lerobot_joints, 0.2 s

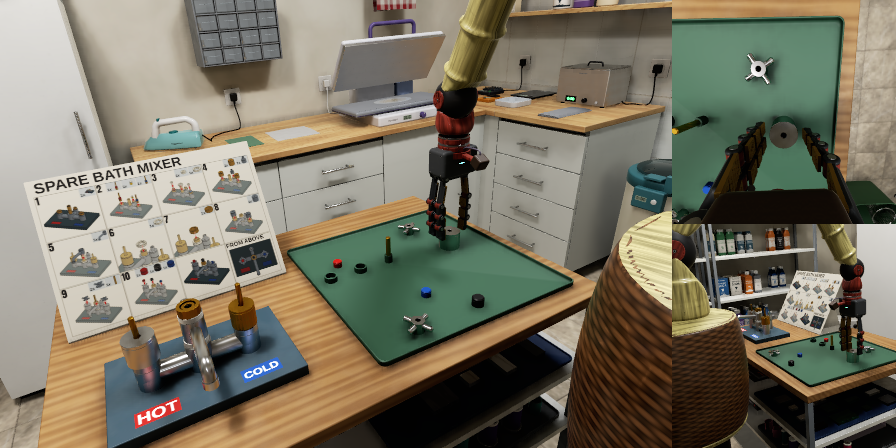R joints 12 30 39 82 0 29 -8, 594 -122 58, 0 0 -100, -8 -100 0, 59. Torso joints 371. Base. Camera -20 533 486, 78 -46 -42, -54 -84 -7
{"j1.pos": 12.4, "j2.pos": 29.8, "j3.pos": 38.7, "j4.pos": 82.5, "j5.pos": 0.4, "j6.pos": 28.7, "j7.pos": -8.0, "grip.pos": 45, "t1.pos": 371.0, "forward.pos": 0.0, "left.pos": 0.0, "turn_left.pos": 0.0}

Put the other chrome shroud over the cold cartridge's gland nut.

{"j1.pos": 12.4, "j2.pos": 30.9, "j3.pos": 39.1, "j4.pos": 81.9, "j5.pos": 0.4, "j6.pos": 27.8, "j7.pos": -8.0, "grip.pos": 45, "t1.pos": 371.0, "forward.pos": 0.1, "left.pos": 0.1, "turn_left.pos": 0.0}
